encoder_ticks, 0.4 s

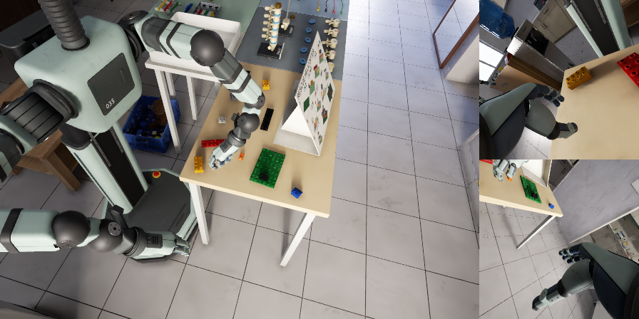R joints 129 76 42 119 40 1 -85, 453 -292 151, 0 0 -100, 82 57 0, 81, tips 13 -10 103, 18 89 104, 3 90 105, -11 90 102. L joints 108 -14 -19 84 -64 -28 -89, 425 80 53, 0 0 -100, 57 82 0, 44, tips 13 -11 104, 20 -68 105, 6 -68 105, -8 -34 55. Torso joints 742. Base. Camera 708 -436 908, -22 53 -82, 91 42 3
3514,2908,2526,3399,2504,2056,1085,81,13,-10,103,18,89,104,3,90,105,-11,90,102,3276,1888,1837,3005,1315,1728,1031,44,13,-11,104,20,-68,105,6,-68,105,-8,-34,55,742,0,0,2048

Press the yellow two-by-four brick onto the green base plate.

3497,2910,2545,3398,2508,2058,1084,81,13,-10,103,18,89,104,3,90,105,-11,90,102,3351,1820,1942,3188,1459,1688,777,44,13,-11,104,20,-68,105,6,-68,105,-8,-34,55,743,0,0,2048
